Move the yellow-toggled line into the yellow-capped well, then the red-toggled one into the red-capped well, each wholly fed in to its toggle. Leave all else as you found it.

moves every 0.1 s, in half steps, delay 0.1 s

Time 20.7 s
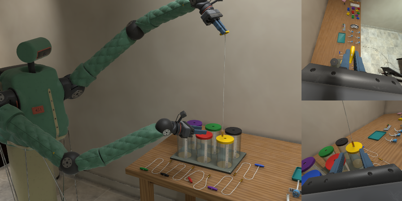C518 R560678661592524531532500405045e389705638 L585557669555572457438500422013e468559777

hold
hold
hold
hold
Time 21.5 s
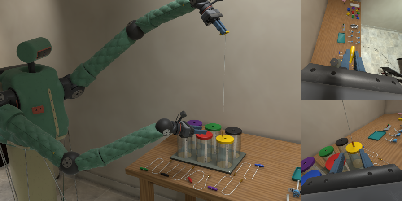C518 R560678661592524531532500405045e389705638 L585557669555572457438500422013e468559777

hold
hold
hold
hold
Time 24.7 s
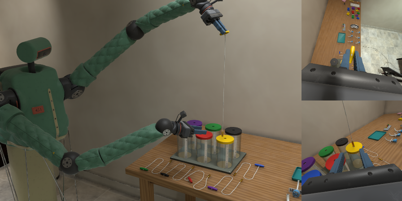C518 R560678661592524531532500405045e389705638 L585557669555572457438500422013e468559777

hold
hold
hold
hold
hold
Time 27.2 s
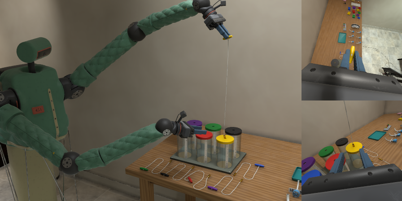C518 R560678661592524531532500405045e389705638 L589563671555572457438500421013e470561778

Re511494516 L491530498e523530492
L496534501
L496520499
L494504501
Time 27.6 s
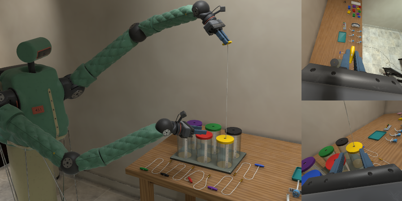C518 R560678662592524531532500405045e389705639 L589570670555572457438500421013e471563782

L492496499500502500500
hold
hold
hold
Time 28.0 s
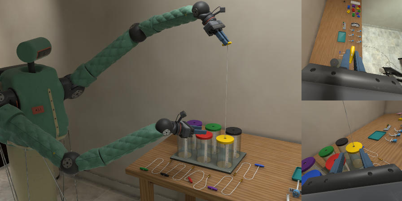C518 R560678661592524531532500405045e389705639 L589570670554572457437500422013e472563782

hold
hold
hold
hold
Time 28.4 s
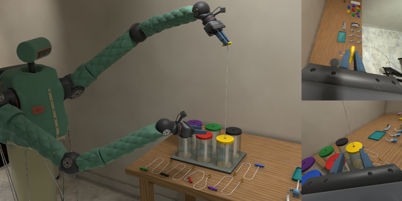C518 R560678662592524531532500405045e389705639 L589570670554572457437500422013e472563782

hold
hold
hold
hold
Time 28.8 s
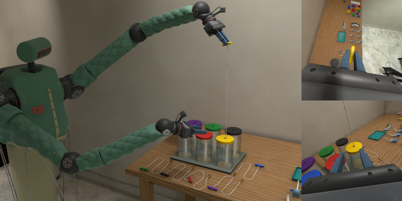C518 R560678661592524531532500405045e389705639 L589570670554572457437500422013e472563782

hold
hold
hold
hold
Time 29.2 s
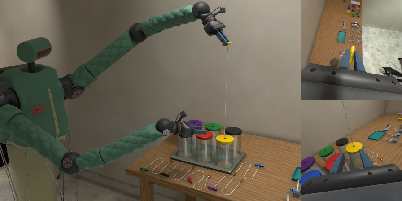C518 R560678661592524531532500405045e389705639 L589570670554572457437500422013e472563782

hold
hold
hold
hold
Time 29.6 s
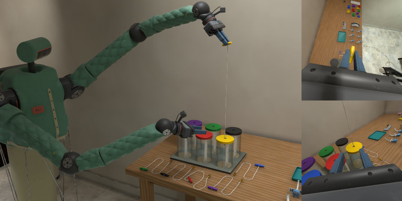C518 R560678661592524531532500405045e389705639 L589570670554572457437500422013e472563782

hold
hold
hold
hold
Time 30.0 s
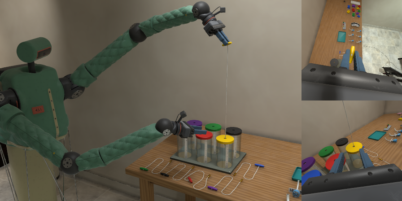C518 R560678661592524531532500405045e389705639 L589570670554572457437500422013e472563782

hold
hold
hold
hold
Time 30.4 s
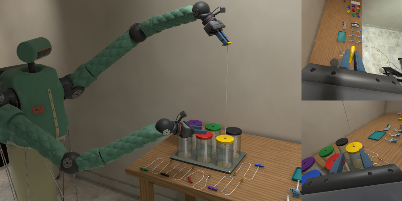C518 R560678661592524531532500405045e389705639 L589570670554572457437500422013e472563782

hold
hold
hold
hold
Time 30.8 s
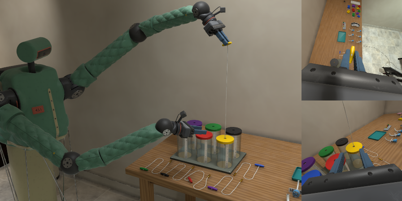C518 R560678661592524531532500405045e389705639 L589570670554572457437500422013e472563782

hold
hold
hold
hold
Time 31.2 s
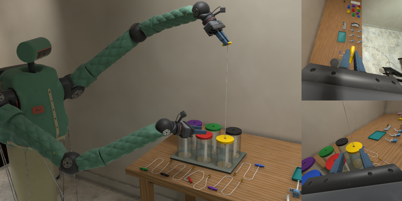C518 R560678661592524531532500405045e389705639 L589570670554572457437500422013e472563782

hold
hold
hold
R503492504500502500500e513480506 L490504500
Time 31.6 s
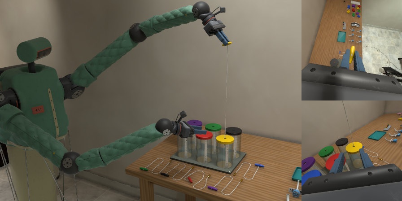C518 R560678661592524531532500405045e389705639 L589570670554572457437500422013e472563782

R514488508500504500500e521464502 L483516497500500502500
R527482513498508502500e529446505 L473530497503498504500
R535478516499510504500e539432511 L465544496503500504500
R542472521499512504500e544420520 L458556495503500504500
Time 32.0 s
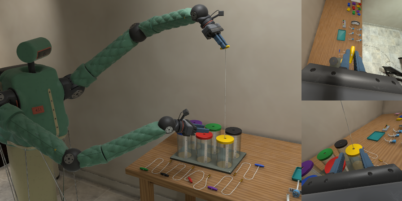C518 R566676664593526526527500404045e393697638 L585577669553573458438500422013e471563786

R547472522498512502497e548414528 L454564494503500506500
R549474522498512502500e549406534 L454562492505500505500
R548476516501512504492e545410547 L458558493505500505500
R543478514500510502500e545420559 L462548493505500505500
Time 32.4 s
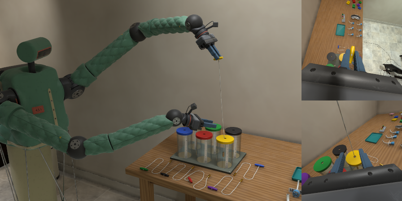C518 R577671668594528518519500402037e401680642 L577591668551576460438500422013e471564792

R535488516498506502495e540428562 L471534495
R527490513e534428555 L477522496
R518488507500502502500e529430546 L484514499500500502500
R509492502e521436535
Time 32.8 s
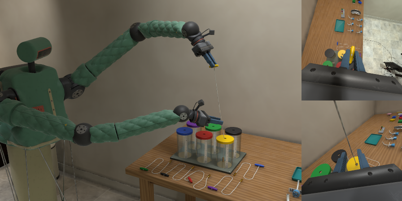C518 R585670670594529515516500401032e406668649 L572597667550578461438500422013e471564793

R500492500500502500500e516442523
R494492499e513464524
R490492500500500500497
R489496504500500500497
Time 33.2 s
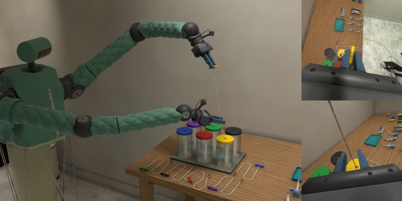C518 R586669670595529515515500401032e407660648 L572597667549578461438500422013e471564793

hold
L496496501
hold
hold
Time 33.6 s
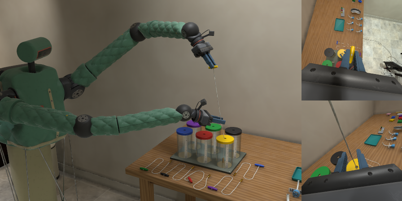C518 R587669670595529515515500401029e407660648 L572597667549578461438500422013e471564793

hold
hold
hold
hold
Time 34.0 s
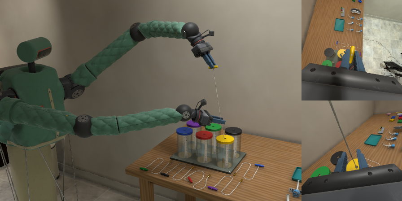C518 R587669670595529515515500401029e407660648 L572597667549578461438500422013e471564793

hold
hold
hold
hold
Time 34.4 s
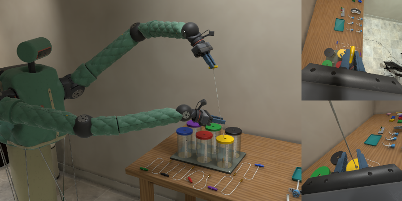C518 R587669670595529515515500401029e407660648 L572597667549578461438500422013e471564793

hold
hold
hold
hold
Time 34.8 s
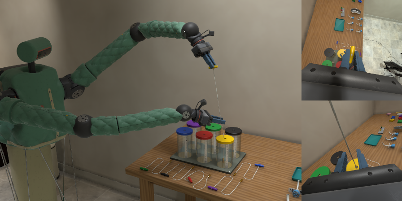C518 R587669670595529515515500401029e407660648 L572597667549578461438500422013e471564793

hold
hold
hold
hold
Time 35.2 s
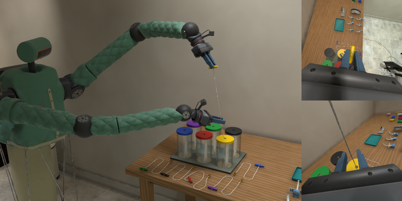C518 R587669670595529515515500401029e407660648 L572597667549578461438500422013e471564793

hold
hold
R486494503500500500471
R484494503
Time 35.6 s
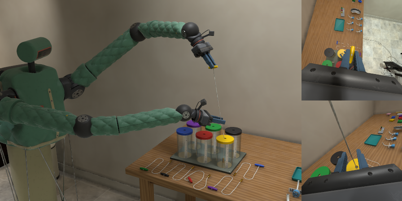C518 R586669670595529515515500401029e407660648 L572597667549578461438500422013e471564793

R471496499 L496498501
R460498501 L496502501
R479498518
R506498535 L494500499
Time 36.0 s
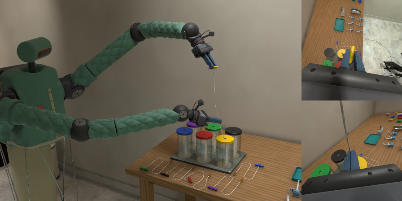C518 R583670670595529514515500401001e405663642 L572598667549578461438500421013e471564793

R515496514
R502498469 L497500505
R487498452
R476498468 L493498495502500500500
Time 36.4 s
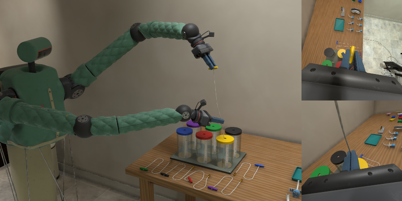C518 R586670668594529515515500401001e407660646 L573599668549578461438500422013e471564794

R470496512 L493498495
R472496548
R490498547
R510498523 L497498505
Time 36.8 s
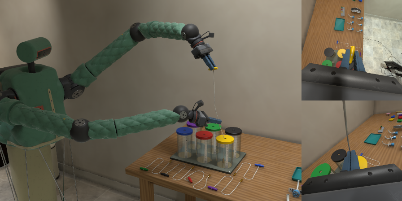C518 R583671672595529515515500401001e405663644 L572599667549578461438500422013e471564793

R512498479500500498500
R499496451 L496500499500500502500
R477498462 L495498495
R461500499e489508476 L493500495
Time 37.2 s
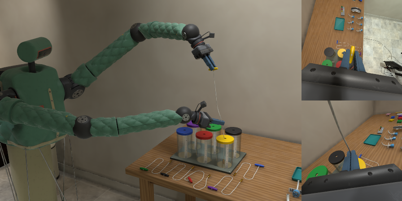C518 R585671666595528515515500401001e406661645 L572600667548579461438500422013e471564793

R480514522500500498500 L494512501502500500500
R507524525499500496500 L497526505502500502500
R511536524501500496500 L499536506
R498536511501500496500 L501538504503500504500
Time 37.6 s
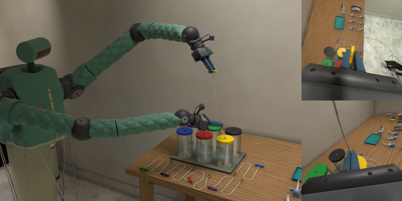C518 R586677670595526515515500401001e407663648 L572605668548579462438500422013e472565793

R488532500501500496500 L495534497503500504500
R484526499501500496500 L493528493503500504500
R482522501501500496500 L491522498502500502500
R483514505501500496529 L494516501e521528482
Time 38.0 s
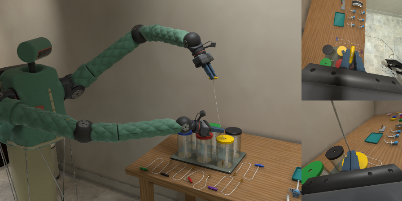C518 R587684670596523515516500401001e406668649 L572613667546581464438500422013e473567792

R483506507500500498500 L497506505
hold
L496498499
R482488503 L495496497
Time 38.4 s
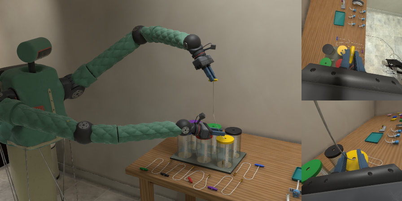C518 R587686670596523516516500401029e406669649 L573614668546581464438500422013e474568793

R482458503499500504500 L500490498
R484426503499502508494 L508484501
R486406503498502509500 L511482504
R486414503498500509500 L511482504500500498500
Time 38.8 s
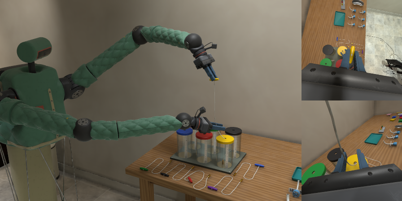C518 R587674670595527515515500401023e407661647 L575612667545581464438500422013e474568792

R487440504
hold
L498496500
hold
